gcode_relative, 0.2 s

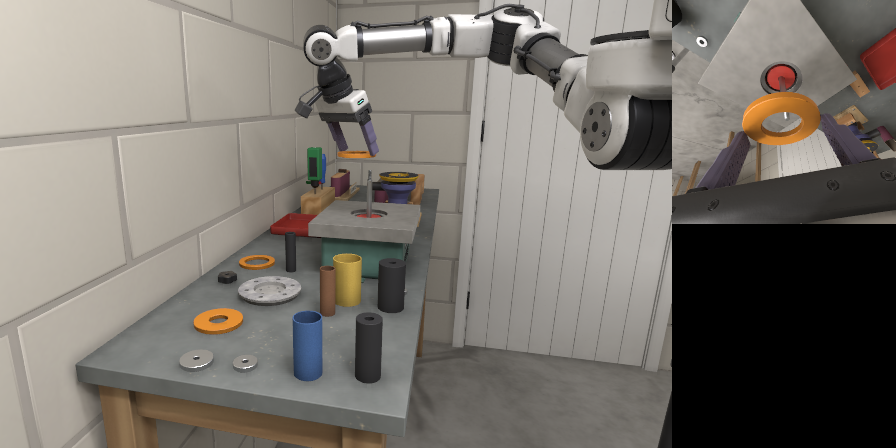R 751 -139 280, -10 -45 -89, 98 -20 -1, 83. Base. Camera 205 700 377, 56 -78 -26, -81 -58 0

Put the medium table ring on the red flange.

G91 G1 X-4.7 Y-30.7 Z-26.9 A-0.1 B0.0 C2.9 S72.7
